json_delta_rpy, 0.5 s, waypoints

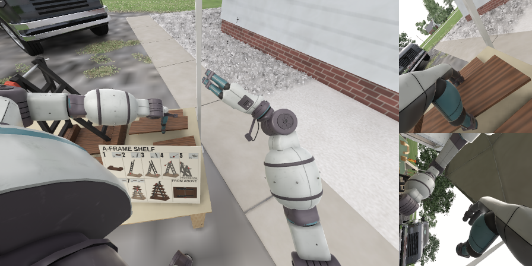R 589 257 1188, 48 88 -3, -65 38 66, 64, tips 21 16 153, 34 100 154, 9 100 154. L 567 580 802, -8 9 -99, -80 -60 0, 102, tips 22 0 153, 30 -122 155, 6 -122 155. Base. Head 34 50. Camera 160 43 1475, 53 35 -77, 55 -83 0

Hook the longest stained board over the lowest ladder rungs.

{"right": {"position": {"x": -0.3, "y": -0.4, "z": 0.2}, "thumb": {"thumb_x": 0.0, "thumb_y": -0.4, "thumb_z": -0.5}, "index": {"index_x": -0.2, "index_y": -0.2, "index_z": 0.0}, "middle": {"middle_x": -0.1, "middle_y": -0.8, "middle_z": 0.0}}, "left": {"position": {"x": -94.5, "y": 115.8, "z": 34.3}, "rotation": {"roll": 11.3, "pitch": 8.8, "yaw": 6.9}, "grip": 0.73, "thumb": {"thumb_x": 0.6, "thumb_y": -27.8, "thumb_z": 0.1}, "index": {"index_x": -0.3, "index_y": 16.3, "index_z": 2.3}, "middle": {"middle_x": -0.1, "middle_y": 9.6, "middle_z": 0.1}}}
